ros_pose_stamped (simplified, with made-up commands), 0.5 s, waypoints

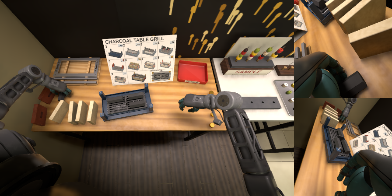R 515 3 163, 2 2 -100, -17 99 1, 20, tips 15 29 124, 24 65 125, 6 64 125, -10 40 66. L 197 710 24, -19 25 -95, -58 75 31, 46, tips 15 -16 125, 24 -77 126, 6 -77 126, -10 -40 65. Base. Head 35 66. Camera 208 34 825, 33 23 -91, 58 -81 0
right_pose: {position: {x: 0.5148, y: 0.0032, z: 0.1629}, orientation: {x: -0.083, y: 0.996, z: 0.007, w: 0.009}}
right_gripper: {position: 0.0202}
right_thumb: {thumb_x: 0.0154, thumb_y: 0.0291, thumb_z: 0.1242}
right_index: {index_x: 0.0241, index_y: 0.0647, index_z: 0.1255}
right_middle: {middle_x: 0.0062, middle_y: 0.0641, middle_z: 0.1251}
right_ring: {ring_x: -0.0099, ring_y: 0.0404, ring_z: 0.0659}
left_pose: {position: {x: 0.1966, y: 0.7098, z: 0.0242}, orientation: {x: 0.319, y: -0.934, z: -0.150, w: 0.051}}
left_gripper: {position: 0.0455}
left_thumb: {thumb_x: 0.0146, thumb_y: -0.0164, thumb_z: 0.1247}
left_index: {index_x: 0.0240, index_y: -0.0769, index_z: 0.1260}
left_middle: {middle_x: 0.0065, middle_y: -0.0770, middle_z: 0.1255}
left_ring: {ring_x: -0.0097, ring_y: -0.0404, ring_z: 0.0655}
base: {forward: 0.0000, left: 0.0000, turn_left: 0.000}
head: {pan: 0.619, tilt: 1.154}

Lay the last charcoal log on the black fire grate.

right_gripper: {position: 0.0201}
right_thumb: {thumb_x: 0.0156, thumb_y: 0.0289, thumb_z: 0.1245}
right_middle: {middle_x: 0.0055, middle_y: 0.0642, middle_z: 0.1250}
right_ring: {ring_x: -0.0099, ring_y: 0.0404, ring_z: 0.0658}
left_pose: {position: {x: 0.1961, y: 0.7099, z: 0.0239}, orientation: {x: 0.319, y: -0.934, z: -0.151, w: 0.051}}
left_gripper: {position: 0.0156}
left_thumb: {thumb_x: 0.0147, thumb_y: -0.0270, thumb_z: 0.1248}
left_index: {index_x: 0.0241, index_y: -0.0621, index_z: 0.1252}
left_middle: {middle_x: 0.0065, middle_y: -0.0658, middle_z: 0.1255}
left_ring: {ring_x: -0.0097, ring_y: -0.0406, ring_z: 0.0649}
base: {forward: 0.0000, left: -0.0001, turn_left: 0.000}
